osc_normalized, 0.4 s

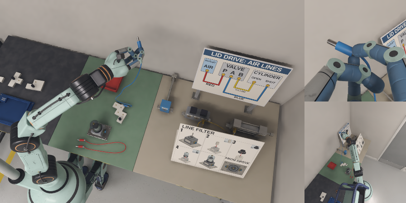R 470 -387 665, 86 -50 -12, -40 -52 -75, 15, tips 0 28 101, 8 -1 141, -10 3 143. Base. Camera -14 -581 1408, 37 11 -92, 28 -96 0

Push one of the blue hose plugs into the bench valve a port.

[-0.018, -0.267, 0.074, -0.033, -0.086, -0.089, 0.80, 0.000, 0.000, 0.000, 0.000, 0.000, 0.000, 0.000, 0.000, 0.000, 0.000, 0.000, 0.000]
